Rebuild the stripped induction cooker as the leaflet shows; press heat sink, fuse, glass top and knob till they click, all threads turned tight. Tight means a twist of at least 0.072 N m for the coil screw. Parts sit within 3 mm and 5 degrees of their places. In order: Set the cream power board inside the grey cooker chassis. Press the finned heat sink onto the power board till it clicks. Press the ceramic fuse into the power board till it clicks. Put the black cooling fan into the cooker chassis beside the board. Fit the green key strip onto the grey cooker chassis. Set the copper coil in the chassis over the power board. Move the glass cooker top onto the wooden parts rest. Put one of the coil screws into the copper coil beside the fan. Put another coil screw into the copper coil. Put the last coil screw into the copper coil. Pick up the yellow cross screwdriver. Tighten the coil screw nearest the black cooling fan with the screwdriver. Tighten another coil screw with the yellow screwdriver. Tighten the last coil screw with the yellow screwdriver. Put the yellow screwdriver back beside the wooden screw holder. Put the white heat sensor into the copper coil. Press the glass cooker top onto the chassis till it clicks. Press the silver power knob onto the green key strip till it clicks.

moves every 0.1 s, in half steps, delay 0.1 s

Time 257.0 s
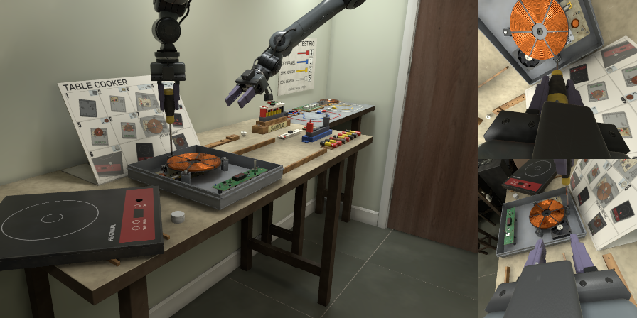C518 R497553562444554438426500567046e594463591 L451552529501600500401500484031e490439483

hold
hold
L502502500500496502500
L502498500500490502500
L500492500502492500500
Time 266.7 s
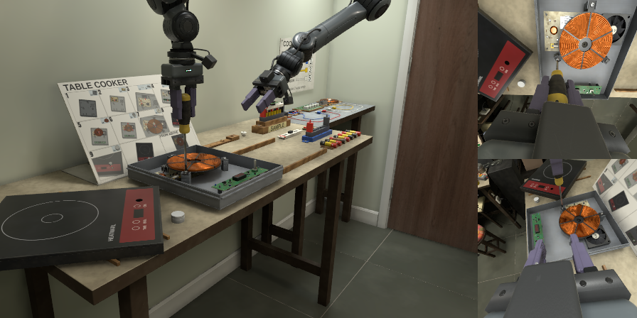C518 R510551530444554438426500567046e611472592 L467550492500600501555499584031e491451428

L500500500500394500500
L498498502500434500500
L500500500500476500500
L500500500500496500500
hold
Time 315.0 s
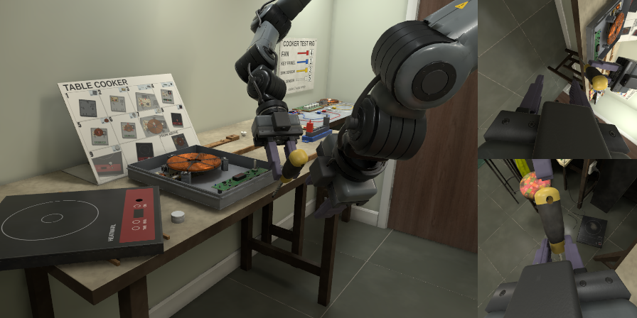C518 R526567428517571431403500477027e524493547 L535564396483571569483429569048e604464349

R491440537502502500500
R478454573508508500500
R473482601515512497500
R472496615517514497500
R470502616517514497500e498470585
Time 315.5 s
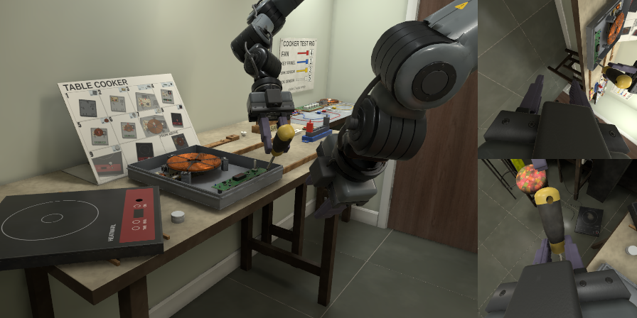C518 R521557450512577437401503485027e522487567 L535564396483571569483429568048e604464349

R470504618517514497500e503466584
R470502616514514499500e509466581
R472504617514512499500e512464578
R472504617517512497500
R472502617517514497500
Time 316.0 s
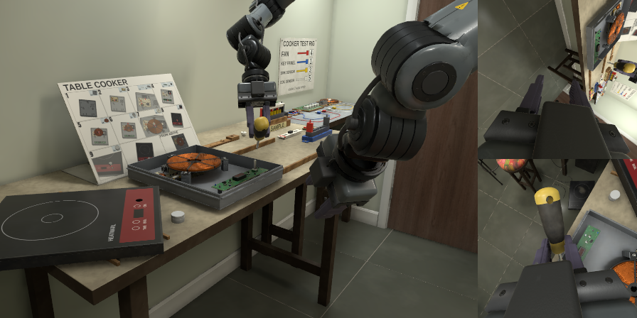C518 R514558480506585447400506498027e524479585 L535564396483571569483429569048e604464349

R470502616514514499500
R472504619514512499500
R472502619517512497500
R470502616517514497500
R470502616514514499500e524454547
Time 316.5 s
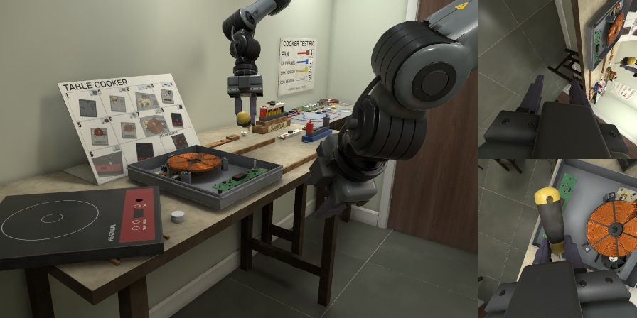C518 R505559516502592461401507513027e532466606 L535564396483571569483429569048e604464349

R472502619514514501500
R470500618514514503500
R470502616513516505500
R470502616513516505500
R472500617513516505500
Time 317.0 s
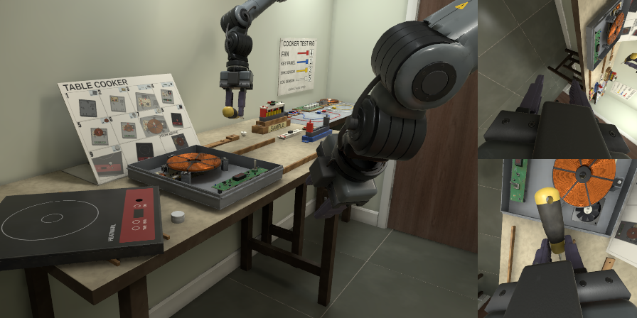C518 R498559546495596472404503527027e539457616 L535564396483571569483429569048e604464349

R470500618513516505500
R470500618513514505500
R470500618513516505500
R470500616513516505500
R472500617514516503500
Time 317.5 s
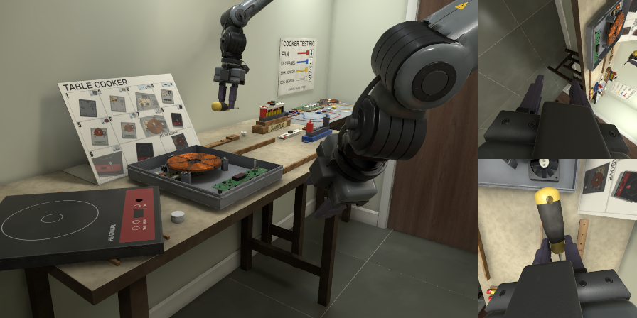C518 R489560582488598487410494542027e549447624 L535564396483571569483429569048e604464349

R472500619514516503500
R472502619513516505500
R472510617515516505500
R472524609515516505500
R479548581509512504500e480522486
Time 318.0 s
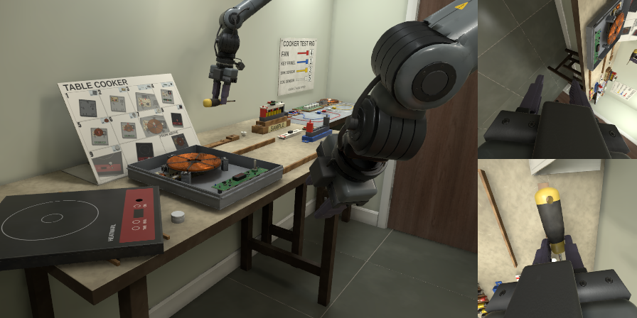C518 R482561612484599501417486553027e550446625 L535564396483571569483429569048e604464349

R488568553506506503500
R493580527
R499588508
R500590498500500500500
R501586496
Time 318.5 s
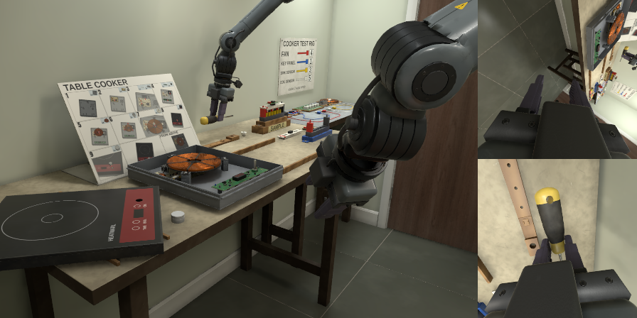C518 R480582623483598505419483556027e544457619 L535564396483571569483429569048e604464349

R501562496
R500534498
R498520500
R500520498
R500514498
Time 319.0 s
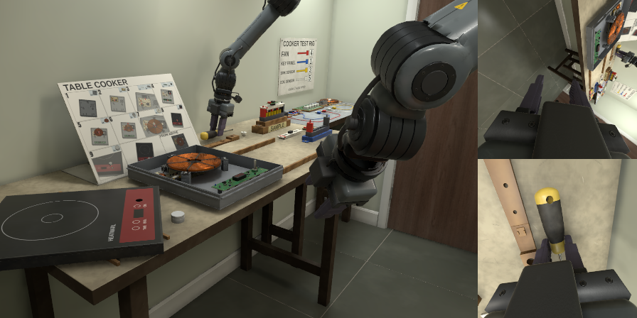C518 R480595623483598505419483556027e540469610 L535564396483571569483429569048e604464349

hold
R500498502
hold
hold
hold
R500502500
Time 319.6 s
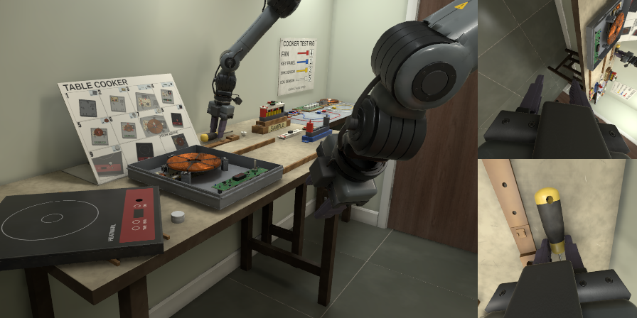C518 R480596623483598505419483556027e540470610 L535564396483571569483429569048e604464349

R500504500
R500508500
R500508500
R500506500
R500500500
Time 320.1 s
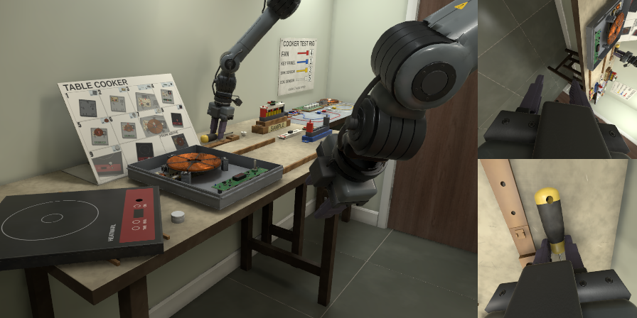C518 R480597623483598505419483556027e539471609 L535564396483571569483429569048e604464349

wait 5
R500500500500500500510
hold
hold
hold
hold
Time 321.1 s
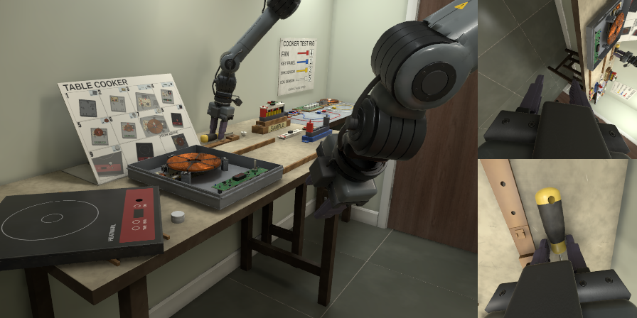C518 R480597623483598505419483556037e540471609 L535564396483571569483429569048e604464349

hold
R502482498
R511440496
R514422499
R510452500
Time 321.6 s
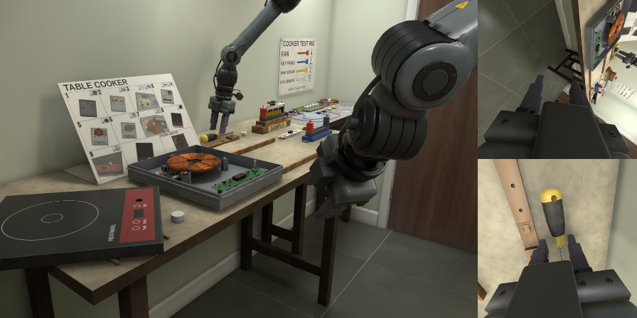C518 R482587622483598505419483556037e544462617 L535564396483570569483429568048e604464349

R503490494500500498500
R501502496
hold
R507488507500502500503
R518462512498510498500
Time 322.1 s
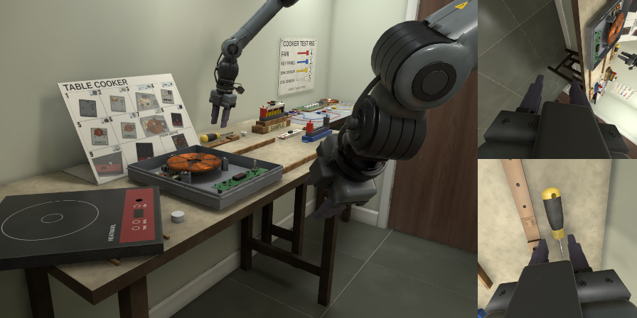C518 R482585622483598506419483556037e544461617 L535564396483571569483429569048e604464349

R538450523495524493500
R567470543490544488500
R589494555486558485500
R599504559489564484500
R584508552493554484500
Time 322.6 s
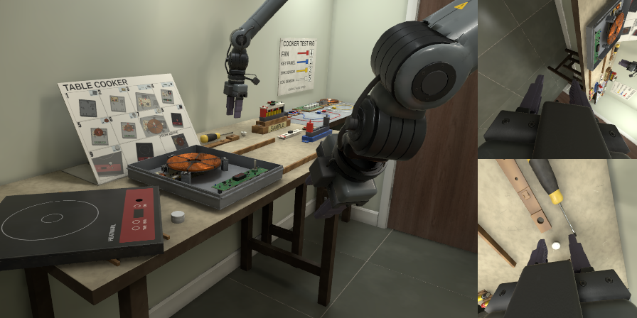C518 R499578632494600502445495583040e551452624 L535564396483571569483429569048e604464349

R544516528496528491500
R509520506
R498514498
hold
hold
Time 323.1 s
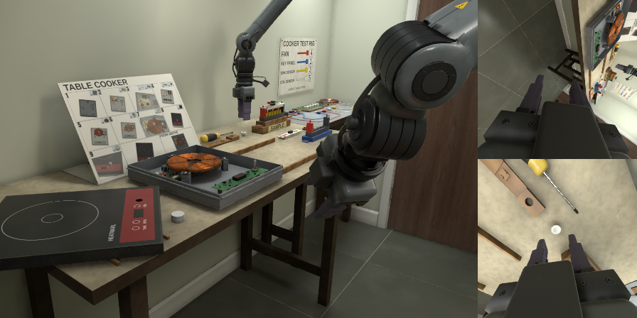C518 R508581637500600500461500592040e553453624 L535564396483571569483429569048e604464349

hold
R499524496
R499550494
R501558492
R499552496
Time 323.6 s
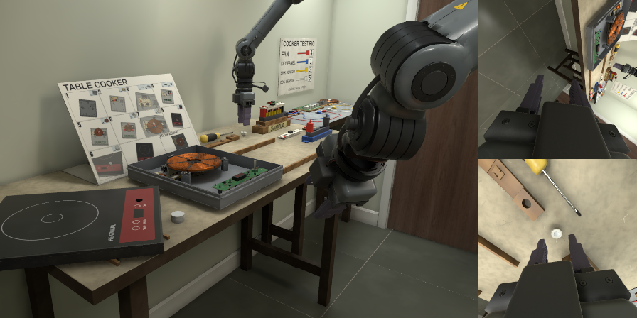C518 R508590637500600500461500592040e551460621 L535564396483571569483429569048e604464349

R498540500
R500526500
R502512502
hold
hold
